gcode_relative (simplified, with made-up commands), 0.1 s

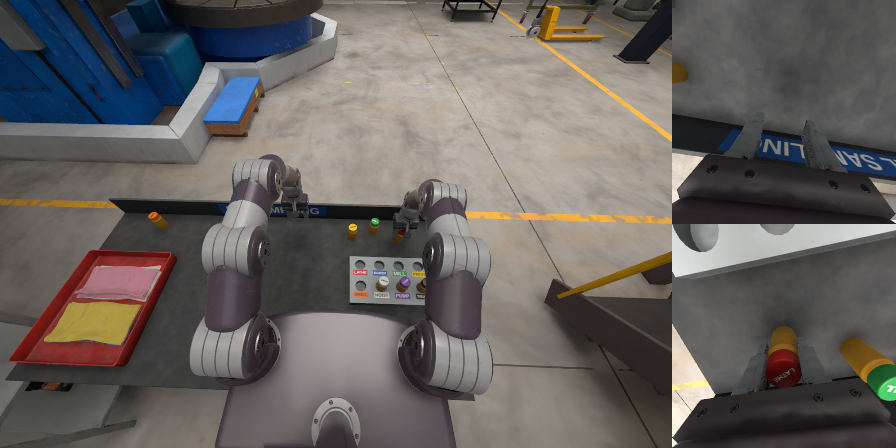R 549 -251 50, 0 0 -100, -2 100 0, 38. L 562 184 129, 0 0 -100, -3 100 0, 54. Base. Camera 16 3 879, 57 3 -82, 5 -100 0

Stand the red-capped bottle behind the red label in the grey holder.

T1 G91 G1 X0.1 Y0.8 Z7.9 A0.0 B0.0 C0.0 S33.8
